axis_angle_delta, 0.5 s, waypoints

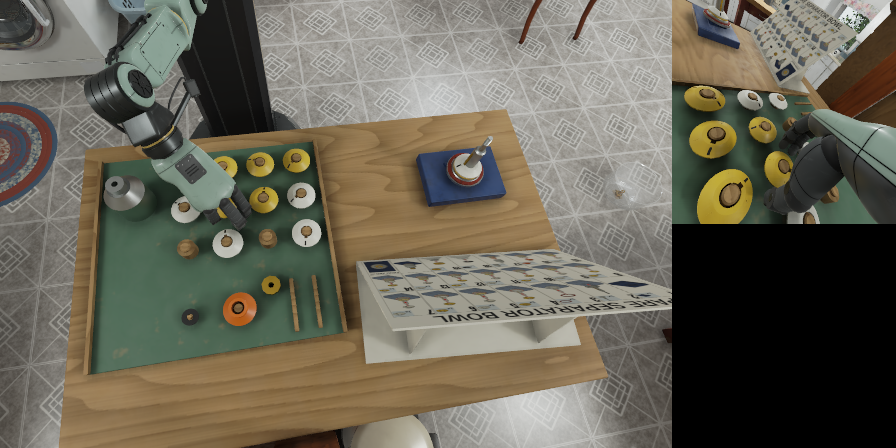R 506 36 35, 0 0 -100, 78 62 0, 68, tips 19 13 149, 31 99 150, 8 99 150, -13 48 80. Base. Camera 821 173 707, -34 11 -94, 15 99 6

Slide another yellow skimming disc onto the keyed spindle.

position: 0.0 0.0 0.0; rotation: -0.50 -0.86 0.08 0.1; gripper: 4.8; thumb: 0.0 1.1 0.0; index: 0.0 -0.9 0.0; middle: 0.0 -0.9 0.0; ring: 0.0 0.0 0.0
